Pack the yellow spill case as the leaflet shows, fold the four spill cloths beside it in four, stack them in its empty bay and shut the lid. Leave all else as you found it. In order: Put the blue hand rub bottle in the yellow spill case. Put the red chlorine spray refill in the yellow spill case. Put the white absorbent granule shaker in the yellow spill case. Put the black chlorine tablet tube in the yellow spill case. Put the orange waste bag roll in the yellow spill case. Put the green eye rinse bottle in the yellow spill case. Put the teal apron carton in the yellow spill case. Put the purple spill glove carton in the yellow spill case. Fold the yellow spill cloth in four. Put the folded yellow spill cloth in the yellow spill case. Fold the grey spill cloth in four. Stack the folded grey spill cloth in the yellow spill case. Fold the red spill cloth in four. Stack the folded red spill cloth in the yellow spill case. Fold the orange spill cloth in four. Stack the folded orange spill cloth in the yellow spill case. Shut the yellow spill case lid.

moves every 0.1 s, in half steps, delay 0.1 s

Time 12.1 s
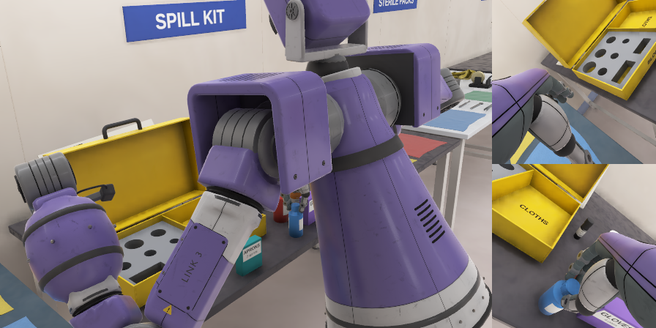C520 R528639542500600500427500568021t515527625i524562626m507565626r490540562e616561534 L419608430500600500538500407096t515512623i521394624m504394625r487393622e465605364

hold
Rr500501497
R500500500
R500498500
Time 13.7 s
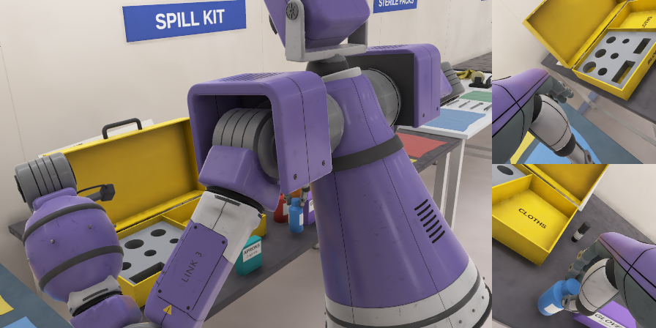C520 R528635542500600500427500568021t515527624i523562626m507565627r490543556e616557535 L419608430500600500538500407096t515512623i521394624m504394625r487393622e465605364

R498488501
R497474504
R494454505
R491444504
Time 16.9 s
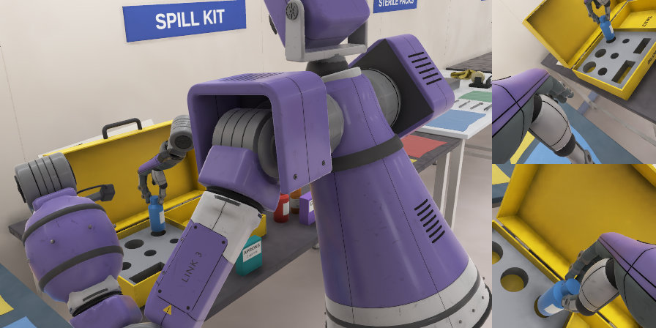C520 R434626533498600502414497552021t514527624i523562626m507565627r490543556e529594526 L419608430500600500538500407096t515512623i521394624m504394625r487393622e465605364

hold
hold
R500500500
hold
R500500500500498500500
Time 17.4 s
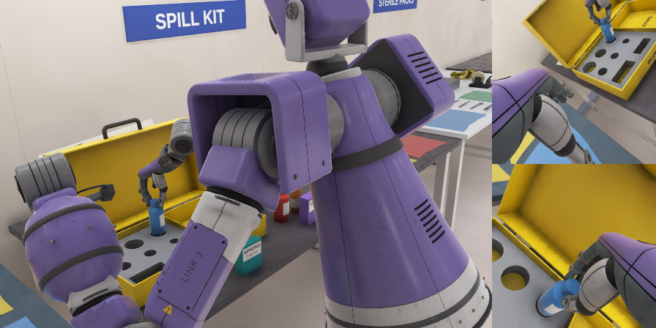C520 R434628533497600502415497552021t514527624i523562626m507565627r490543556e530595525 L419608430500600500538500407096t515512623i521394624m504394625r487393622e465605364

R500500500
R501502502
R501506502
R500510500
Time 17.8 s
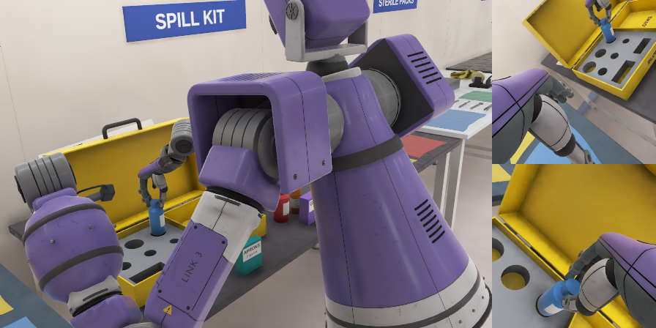C520 R434628533497600502414497551021t514527624i523562626m507565627r490543556e530595525 L419608430501600500538500407096t515512623i521394624m504394625r487393622e465605364

R500510500
R500510500
R500510500
R500512500
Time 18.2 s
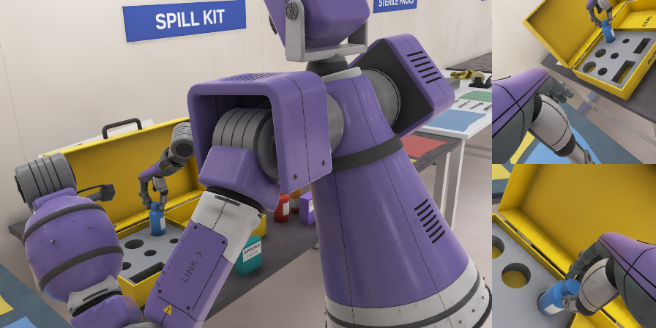C520 R434630533497600502414497551021t514527624i523562626m507565627r490543556e530596525 L419608430501600500538500407096t515512623i521394624m504394625r487393622e465605364

R500512500
R500510500
R500510500
R500512500
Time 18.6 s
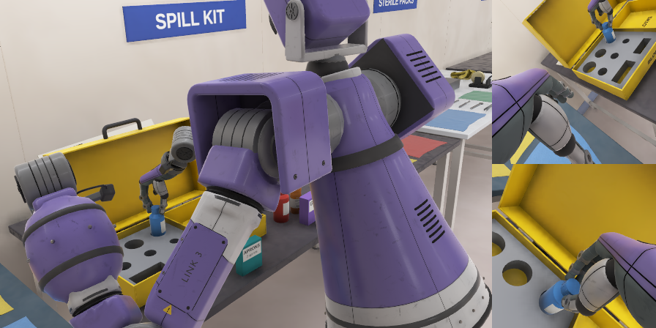C520 R434633533498600502414497551021t514527624i523562626m507565627r490543556e531597524 L419608430500600500538500407096t515512623i521394624m504394625r487393622e465605364

R499512498
R499510498
R500510500
R500512500
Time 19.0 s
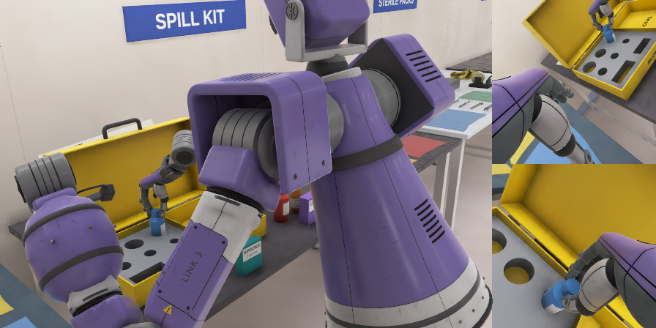C520 R434635533497600502414497551021t514527624i523562626m507565627r490543556e531598523 L419608430500600500538500407096t515512623i521394624m504394625r487393622e465605364

R500512500
R500510500
R500510500
R500512500
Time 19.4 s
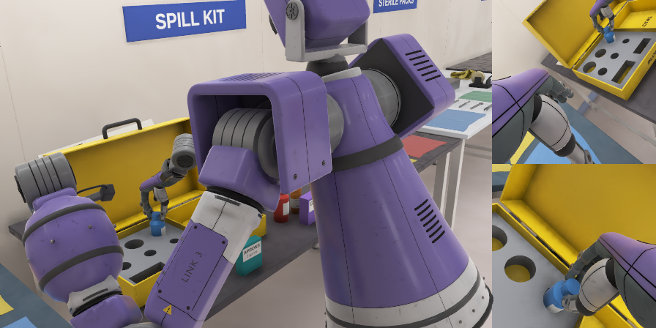C520 R433637533497600502414496551021t514527624i523562626m507565626r490543556e531598523 L419608430500600500538500407096t515512623i521394624m504394625r487393622e465605364

R500500500
hold
hold
hold
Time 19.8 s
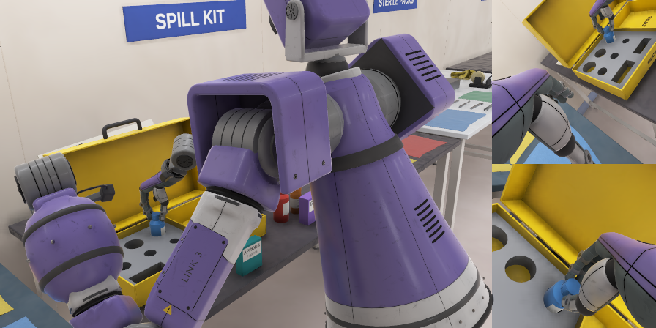C520 R433637533497600502414497551021t514527624i523562626m507565626r490543556e531598523 L419608430501600500538500407096t515512623i521394624m504394625r487393622e465605364

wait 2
Rt502514496m499491496
R503500501t502508497i500498498m499496497r500499503
Rt501499499i500507499m500504498r500497506
Rt500492500i500511500m500509499r500499507
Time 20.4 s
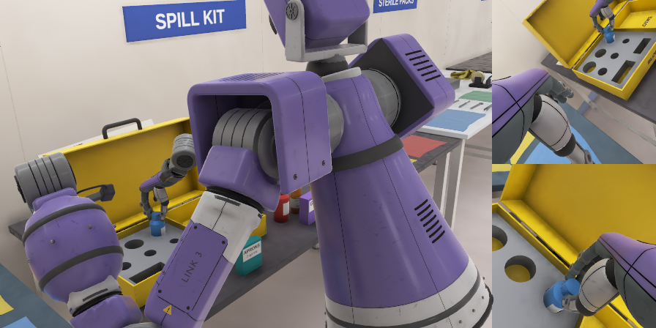C520 R434637533497600502414497551021t515527624i523562626m506565626r490543556e531599523 L419608430500600500538500407096t515512623i521394624m504394625r487393622e465605364

Rt500491501i500511500m500509500r500499506
Rr500500505
Ri500502500m500502500
hold
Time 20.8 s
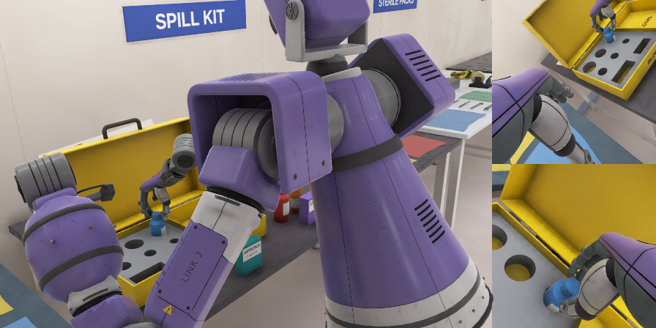C520 R434637533497600502414497551040t515520624i524574625m506574625r490540565e531599523 L419608430500600500538500407096t515512623i521394624m504394625r487393622e465605364

hold
hold
R499488498
R500472500
R500454500
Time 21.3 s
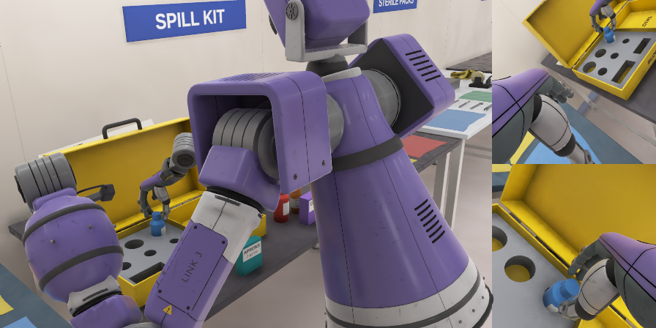C520 R434636533497600502414497551041t515519625i523574625m506575625r490541566e531598523 L419608430501600500538500407096t515512623i521394624m504394625r487393622e465605364

R503444501t500498500i500503500m500502500
R514440507500502500500t500496500i500505500m500505500
R533448513t500496500
R559468523497504499500
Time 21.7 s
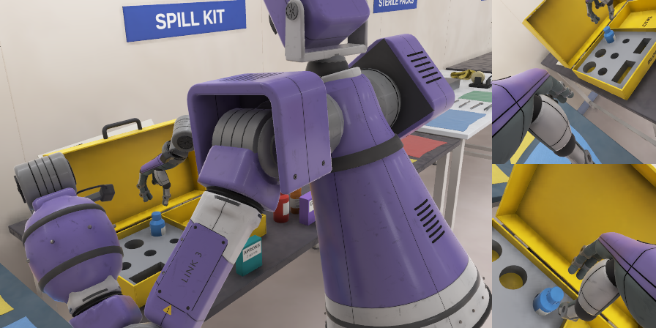C520 R436624533497600502414496552047t515516625i523578625m506578625r490541566e531595525 L419608430501600500538500407096t515512623i521394624m504394625r487393622e465605364

R581486530497506499500
R592496536499508498500e582508534
R595500537499506498500
R595502537499506498500
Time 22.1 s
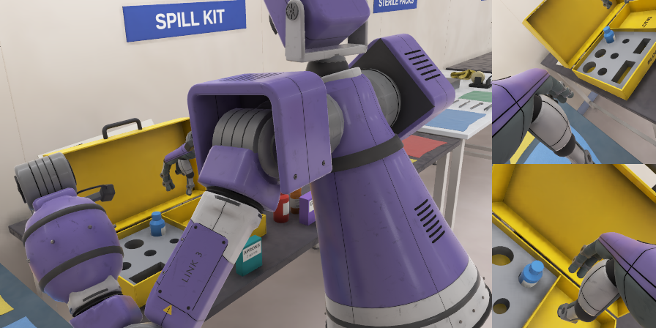C520 R452621540497600502417497555050t515515625i523579625m506580625r490541566e543597532 L420608430501600500538500407096t515512623i521394624m504394625r487393622e465605364

R593500538499506498500
R590500535499506498500
R591500534497506499500
R592500536497508499500
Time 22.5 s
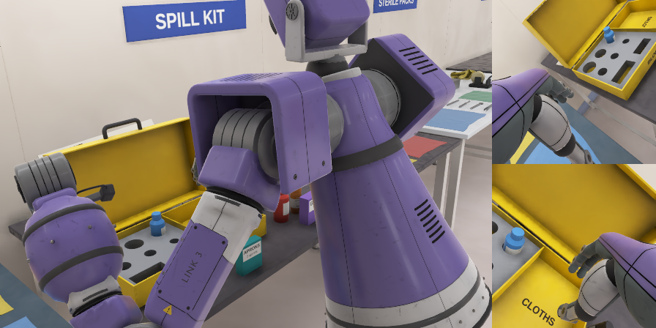C520 R472621547498600501419498559050t515515625i523579625m506580625r490541566e563597536 L419608430501600500538500407096t515512623i521394624m504394625r487393622e465606364

R592500536499508498500
R591500534499506498500
R594500535499506498500e597454505
R593500538499506498500
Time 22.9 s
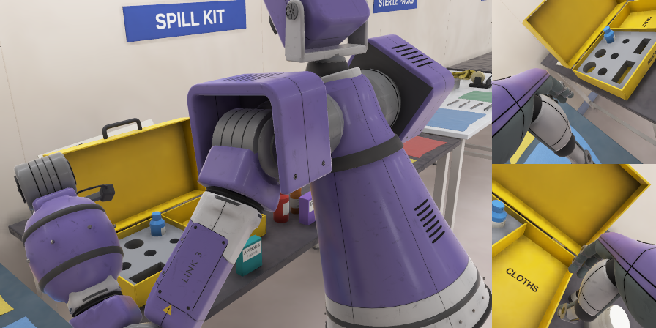C520 R492621555498600501422498563050t515515625i523579625m506580625r490541566e582592537 L419608430501600500538500407096t515512623i521394624m504394625r487393622e465606364

R593500538499506498500
R587502534497506499500
R573502528497506499500
R557508522499504498500
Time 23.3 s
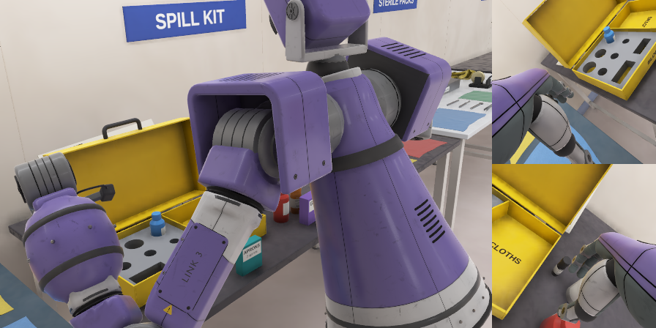C520 R511621562499600500425500566050t515515625i523579625m506580625r490541566e603579537 L420608430501600500538500407096t515512623i521394624m504394625r487393622e465605364

R546516518499504498500
R533524513
R519530508500502500500
R510536502
